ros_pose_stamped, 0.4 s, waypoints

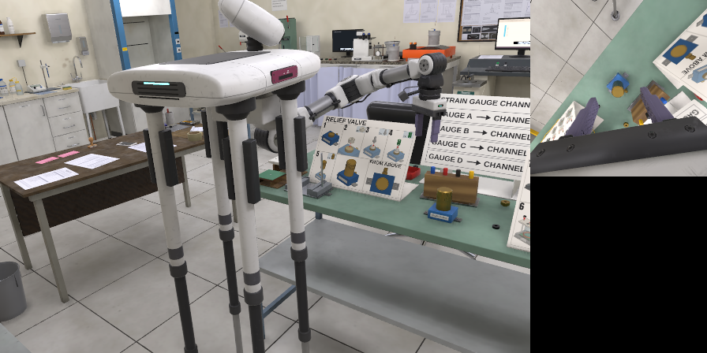R 394 -488 299, 0 2 -100, 65 76 1, 70. Base. Camera -995 -805 696, 77 53 -35, 54 -84 -7
pose: {position: {x: 0.3940, y: -0.4880, z: 0.2995}, orientation: {x: -0.348, y: -0.938, z: -0.007, w: 0.004}}
gripper: {position: 0.0700}
base: {forward: 0.0000, left: 0.0000, turn_left: 0.000}

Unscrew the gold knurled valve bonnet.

pose: {position: {x: 0.4365, y: -0.5397, z: 0.2069}, orientation: {x: -0.499, y: -0.866, z: -0.005, w: 0.000}}
